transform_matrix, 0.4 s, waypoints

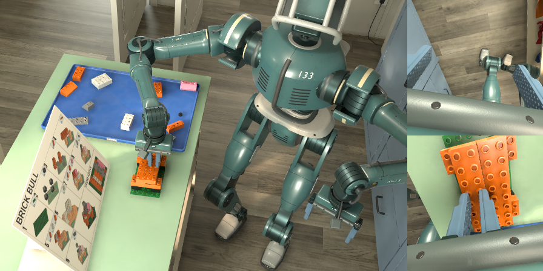R 464 -240 83, 0 -1 -100, 47 -88 1, 13. L 440 329 221, 0 0 -100, 0 -100 0, 110. Base. Camera 1268 391 1335, -59 -34 -74, -56 82 8
right matrix: 0.882 0.472 0.004 0.464 0.472 -0.882 -0.010 -0.240 -0.001 0.010 -1.000 0.083; gripper: 0.013
left matrix: 1.000 0.001 0.001 0.440 0.001 -1.000 -0.001 0.329 0.001 0.001 -1.000 0.221; gripper: 0.110
base: 0.000 0.000 0.000

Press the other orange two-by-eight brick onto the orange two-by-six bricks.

right matrix: 0.882 0.472 0.001 0.464 0.472 -0.882 -0.011 -0.239 -0.004 0.010 -1.000 0.067
left matrix: 1.000 0.002 0.000 0.441 0.002 -1.000 -0.001 0.329 0.000 0.001 -1.000 0.220
base: 0.000 0.000 0.001
